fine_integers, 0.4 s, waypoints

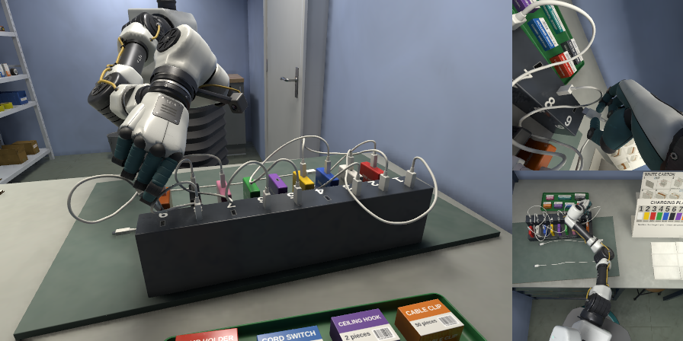R 369 -756 162, -39 -31 -87, 54 -84 6, 4, tips 19 33 108, 18 58 109, 6 45 63, -11 43 56, -22 42 51. Base. Camera 612 -1054 347, -25 89 -39, 96 27 -2
36911,-75583,16236,27499,7840,-7060,393,1917,3263,10766,1811,5842,10893,639,4470,6281,-1051,4257,5594,-2223,4176,5068,0,0,0

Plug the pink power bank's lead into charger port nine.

37024,-75580,16294,27199,7855,-8048,0,2150,5880,8941,2407,3482,9091,637,4472,6273,-1071,4280,5657,-2105,4132,5099,9,4,2
